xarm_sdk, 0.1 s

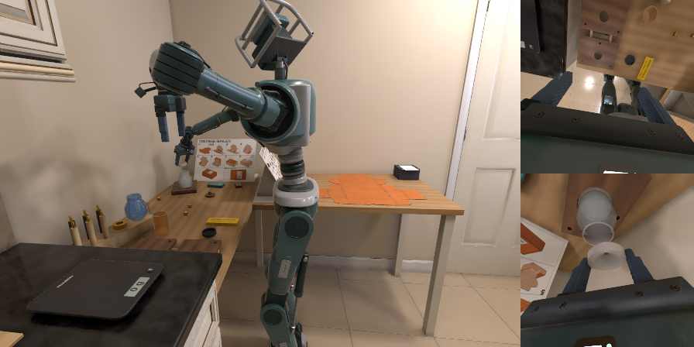R 657 -472 173, 40 -23 -88, 52 85 1, 58. L 353 220 431, 0 0 -100, 0 -100 0, 110. Base. Camera -28 1017 536, 13 -95 -28, -99 -13 -3
right.set_servo_cartesian([657.5, -472.5, 172.6, 179.3, 27.8, 148.3])
right.set_gripper_position(448)
left.set_servo_cartesian([353.4, 220.4, 431.0, 180.0, 0.0, 0.1])
left.set_gripper_position(850)
base.move(0.0, 0.0, 0.0)

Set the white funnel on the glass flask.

right.set_servo_cartesian([661.2, -486.1, 158.6, 179.5, 28.0, 148.5])
right.set_gripper_position(400)
left.set_servo_cartesian([353.4, 220.5, 430.9, 180.0, 0.0, 0.1])
base.move(-0.2, 0.1, 0.0)
